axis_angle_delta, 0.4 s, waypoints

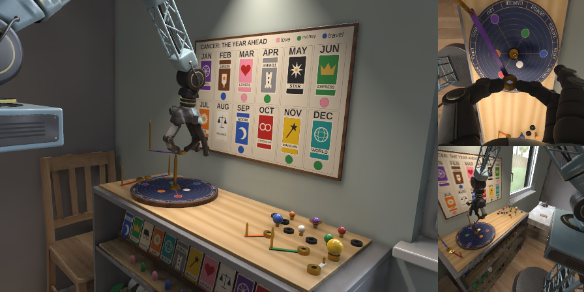R 722 47 1071, 1 13 -99, 98 -21 -1, 21, tips 0 -25 158, 30 95 176, 0 19 160, -30 95 176. Camera -181 -782 1301, 80 58 -16, 59 -80 5

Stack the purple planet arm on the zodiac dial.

position: 2.0 4.9 1.2; rotation: 0.40 0.06 0.91 3.0; gripper: 0.6; thumb: 0.0 1.9 -1.3; index: 0.0 0.1 0.0; middle: 0.0 -2.6 -1.6; ring: 0.0 0.0 0.0
